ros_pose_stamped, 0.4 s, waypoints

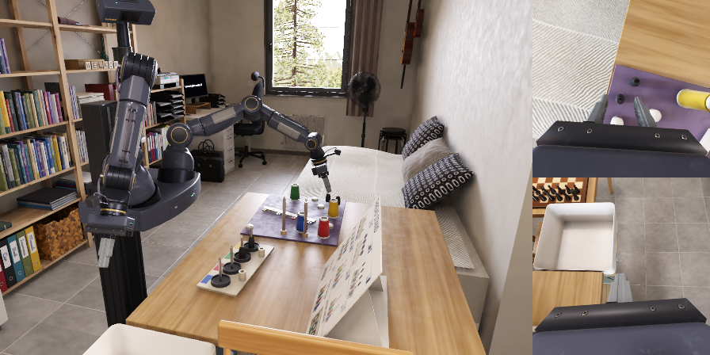R 227 -542 955, 6 -53 -85, -99 -10 0, 0. L 694 367 895, 33 6 -94, 17 -99 0, 46. Base. Camera 865 -1249 1465, -26 91 -31, 96 28 0
right_pose: {position: {x: 0.2265, y: -0.5421, z: 0.9552}, orientation: {x: 0.714, y: -0.643, z: 0.206, w: 0.186}}
right_gripper: {position: 0.0000}
left_pose: {position: {x: 0.6936, y: 0.3671, z: 0.8950}, orientation: {x: -0.982, y: -0.085, z: -0.171, w: 0.015}}
left_gripper: {position: 0.0465}
base: {forward: 0.0000, left: 0.0000, turn_left: 0.000}

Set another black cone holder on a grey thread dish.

right_pose: {position: {x: 0.2267, y: -0.5419, z: 0.9553}, orientation: {x: 0.714, y: -0.643, z: 0.206, w: 0.186}}
right_gripper: {position: 0.0003}
left_pose: {position: {x: 0.6939, y: 0.3678, z: 0.8544}, orientation: {x: -0.981, y: -0.085, z: -0.171, w: 0.015}}
base: {forward: 0.0000, left: 0.0001, turn_left: 0.000}
